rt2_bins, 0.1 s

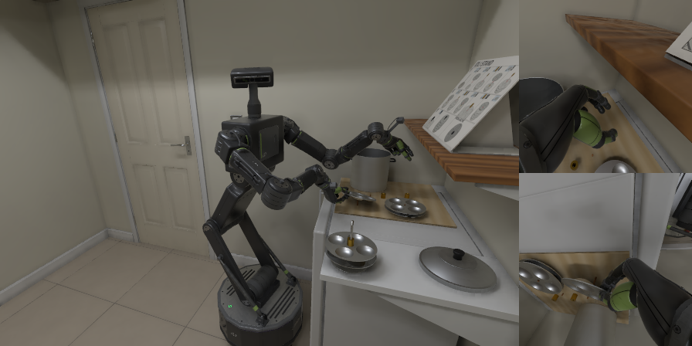R 436 136 935, 51 85 -14, -9 -11 -99, 0, tips 14 42 123, 20 53 125, 6 55 123, -10 42 58, -21 40 52. L 642 372 1081, 68 6 -73, 8 -100 -1, 39, tips 15 -20 124, 24 -74 126, 6 -73 126, -10 -41 66, -22 -39 59. Base. Camera 755 -990 1450, -55 76 -34, 82 57 -4

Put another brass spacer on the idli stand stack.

0 128 128 129 129 127 129 255 128 128 128 128 128 128 128 128 128 128 128 128 128 128 128 128 128 128 128 128 128 152 128 128 128 128 128 128 128 128 128 128 128 128 128 128 128 128 128 128
